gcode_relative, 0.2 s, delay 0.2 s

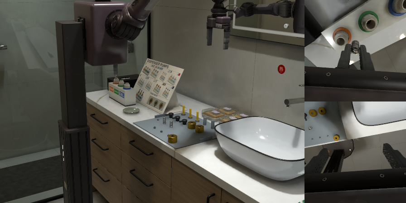R 460 -317 499, 0 0 -100, 0 -100 0, 110. L 350 661 190, 0 -1 -100, -51 -86 1, 17. Base. Camera -519 -1685 746, 42 86 -29, 90 -44 0

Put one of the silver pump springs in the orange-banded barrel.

T2 G91 G1 X0.9 Y5.9 Z0.2 A0.0 B0.0 C0.0 S14.5
